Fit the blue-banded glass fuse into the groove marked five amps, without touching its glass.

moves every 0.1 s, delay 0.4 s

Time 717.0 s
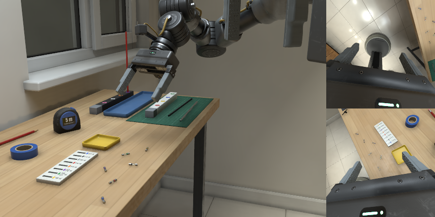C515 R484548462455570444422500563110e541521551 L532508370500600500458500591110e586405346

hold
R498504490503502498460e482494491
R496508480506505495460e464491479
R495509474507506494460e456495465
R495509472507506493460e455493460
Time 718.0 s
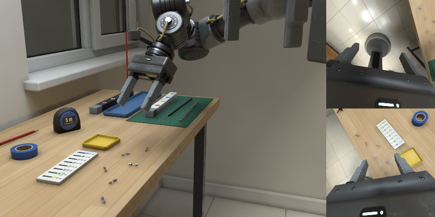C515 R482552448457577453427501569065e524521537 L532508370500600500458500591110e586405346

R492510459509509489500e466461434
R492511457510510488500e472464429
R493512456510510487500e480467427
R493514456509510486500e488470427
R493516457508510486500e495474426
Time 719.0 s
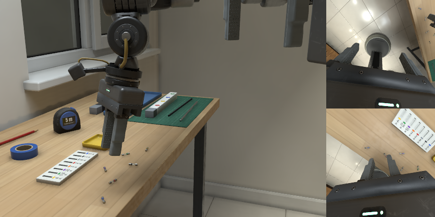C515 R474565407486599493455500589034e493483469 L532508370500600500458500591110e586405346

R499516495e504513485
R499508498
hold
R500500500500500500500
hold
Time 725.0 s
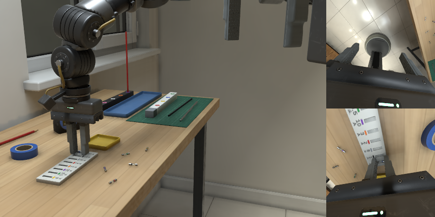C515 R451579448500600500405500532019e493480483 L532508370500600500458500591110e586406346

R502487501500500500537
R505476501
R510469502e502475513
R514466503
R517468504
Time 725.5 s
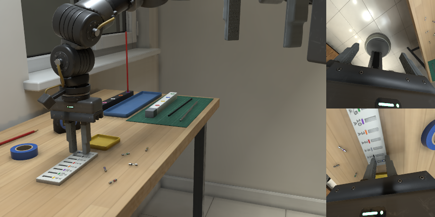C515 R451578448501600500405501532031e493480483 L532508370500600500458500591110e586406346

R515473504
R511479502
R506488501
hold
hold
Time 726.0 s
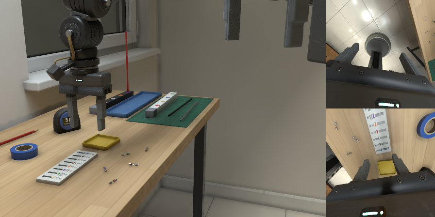C515 R457562449500600499405500532060e494469491 L532508370500600500458500591110e586405346

hold
hold
hold
hold
hold
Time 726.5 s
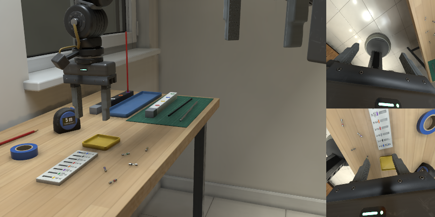C515 R459558449501600500405501532060e495465494 L532508370500600500458500591110e586405346

hold
hold
hold
hold
hold
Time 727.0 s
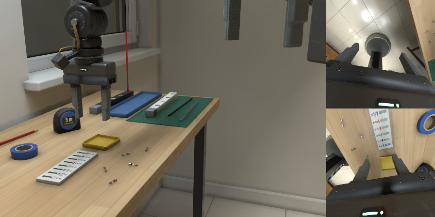C515 R459558450501600500405501532060e495465494 L532508370500600500458500591110e586405346

hold
hold
hold
hold
hold
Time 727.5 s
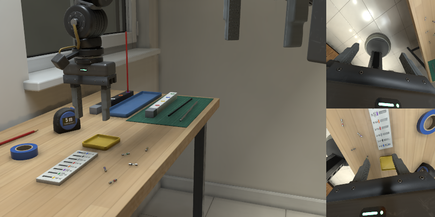C515 R459558450501600500405501532060e495465494 L532508370500600500458500591110e586405346

done
